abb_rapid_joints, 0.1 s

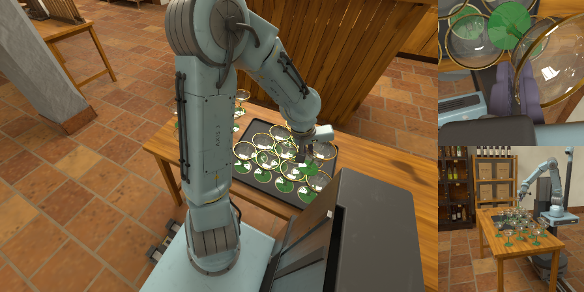R joints 49 21 -65 131 -6 28 -48, -91 -362 220, -38 -14 -91, -86 -32 40, 7. Torso joints 462. Base. Camera -23 117 706, 31 -57 -76, -88 -48 0
MoveAbsJ [48.8,20.9,-64.8,130.8,-5.9,28.2,-48.1], vmax, fine, tool0;
g_MoveTo 7.1;
Set_torso [462.2];
Set_base [0.0,0.0,0.0];

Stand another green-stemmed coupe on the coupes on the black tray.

MoveAbsJ [50.1,21.6,-63.5,131.4,-4.8,26.5,-47.9], vmax, fine, tool0;
g_MoveTo 0.0;
